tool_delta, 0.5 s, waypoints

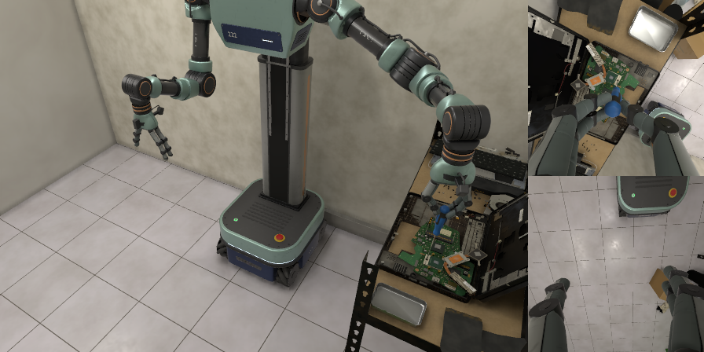R -414 752 1146, 0 100 0, 86 0 -51, 126, tips 0 -75 146, 12 74 147, -12 74 147. L 406 636 679, 5 100 -1, -99 6 16, 9, tips 0 12 145, 12 -14 146, -12 -15 146. Camera 1537, -2 61 79, 100 2 0

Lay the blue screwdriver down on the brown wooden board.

R500500500 L500500503499498489491t500477488i500520490m500522489
